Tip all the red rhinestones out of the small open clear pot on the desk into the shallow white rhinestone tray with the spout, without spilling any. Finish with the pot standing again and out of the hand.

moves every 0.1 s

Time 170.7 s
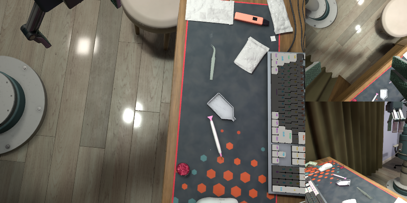C579 R463658330500600500580500560164e333494327

R500500500500500500460
R503501496499500499460
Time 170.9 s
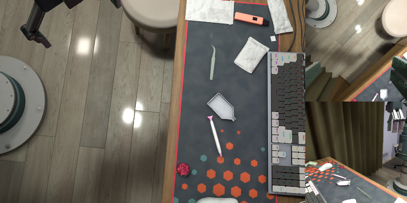C579 R463658329500600500580500560164e333494327

R509502488497499497460
R516503478494499495500
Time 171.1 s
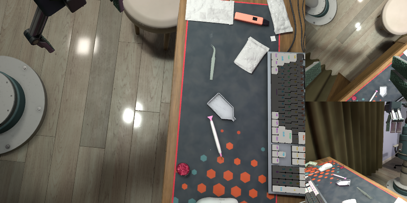C579 R466658326503600497579500561159e333495326

R523504469492499493500
R527504463490498491460
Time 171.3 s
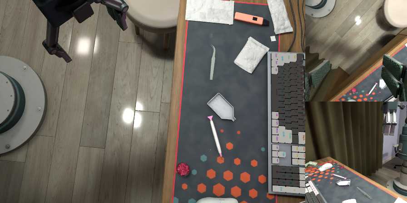C579 R471659318508599492579499562124e335495326

R530505460488498489460
R531505459488498489460
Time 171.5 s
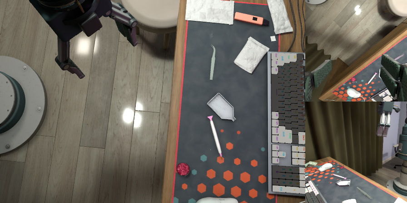C579 R478660309515597484578499563124e338496325

R531505458488498489460
R531504458487498489460
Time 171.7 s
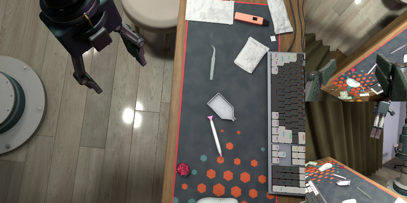C579 R484662300522595476577498564091e341497324

R531504458487498488460
R531504459487498488478
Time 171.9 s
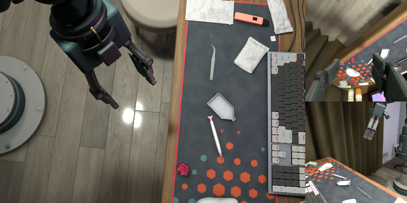C579 R491663291530590469575498566084e345499322

R530504458487498489500
R531504458487498489500
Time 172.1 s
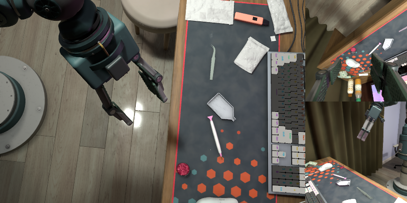C579 R498664281537585462574498567068e349500321

R531505458488498489500
R531504460488498489500
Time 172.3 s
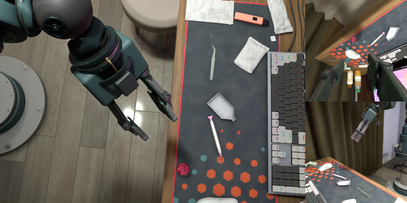C579 R504665272543578456573498568061e354503319

R531505458488498489500
R530504460488498489500
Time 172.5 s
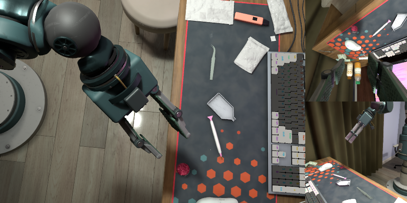C579 R511666263550571450572499570061e360506316

R528504462488498490500
R523503469490498491500
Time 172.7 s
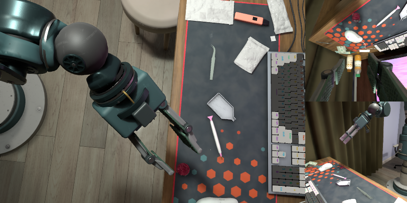C579 R517667255555563446570500571061e367510314

R517502477493499493500
R509501487496500496500
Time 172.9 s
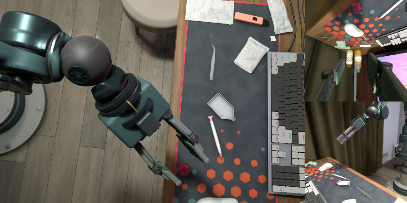C579 R520667250558559444570500571061e370513312

R504501495
hold
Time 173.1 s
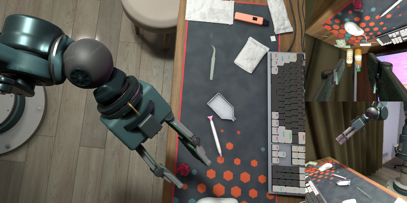C579 R520667250558558443570500571061e372513311

R500499500499500500500
hold
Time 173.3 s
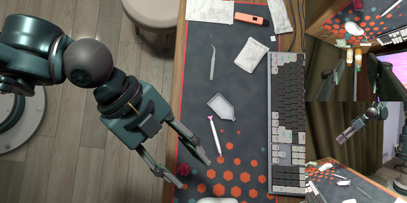C579 R520667250558558443570500571061e372513311

hold
R500502500
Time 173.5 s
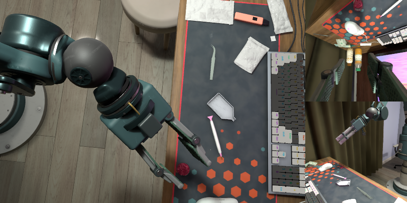C579 R520667250558558443570500571061e372513311

R500507500e500507500
R500513500e499513500
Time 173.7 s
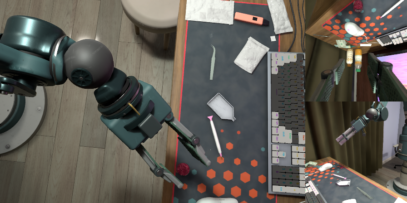C579 R520670250558558443570500571061e372515311

R500518500e500518500
R500522500e502521500
